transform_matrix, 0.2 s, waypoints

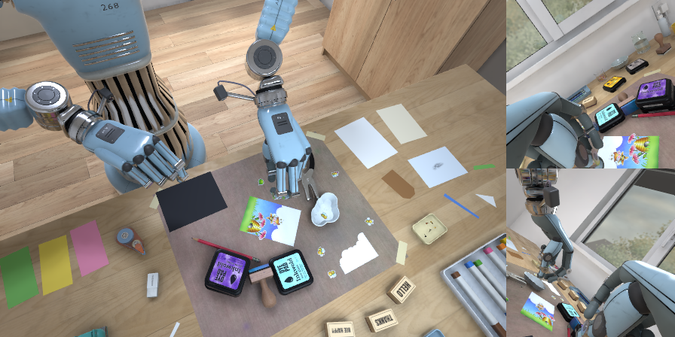R 560 29 127, 34 26 -90, 71 56 43, 0, tips 17 71 127, 17 107 127, 7 69 82, -9 63 72, -21 61 63. L 645 219 90, 5 -11 -99, -100 5 -5, 12, tips 16 -75 126, 25 -103 128, 7 -103 127, -9 -63 72, -20 -61 63. Camera 880 26 641, -44 26 -86, 44 90 4
right matrix: -0.616 0.712 0.337 0.560 0.788 0.557 0.262 0.029 -0.001 0.427 -0.904 0.127; gripper: 0.000; thumb: 0.017 0.071 0.127; index: 0.017 0.107 0.127; middle: 0.007 0.069 0.082; ring: -0.009 0.063 0.072; little: -0.021 0.061 0.063
left matrix: -0.053 -0.997 0.049 0.645 -0.993 0.048 -0.107 0.219 0.104 -0.054 -0.993 0.090; gripper: 0.012; thumb: 0.016 -0.075 0.126; index: 0.025 -0.103 0.128; middle: 0.007 -0.103 0.127; ring: -0.009 -0.063 0.072; little: -0.020 -0.061 0.063

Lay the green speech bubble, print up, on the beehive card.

right matrix: -0.617 0.711 0.337 0.561 0.787 0.559 0.262 0.029 -0.002 0.427 -0.904 0.127; thumb: 0.016 0.072 0.126; index: 0.017 0.106 0.127; ring: -0.009 0.063 0.071; little: -0.020 0.061 0.063
left matrix: 0.197 -0.980 -0.014 0.609 -0.979 -0.196 -0.052 0.218 0.048 0.024 -0.999 0.068; gripper: 0.013; thumb: 0.016 -0.074 0.126; index: 0.025 -0.104 0.127; middle: 0.007 -0.104 0.127; ring: -0.010 -0.063 0.072
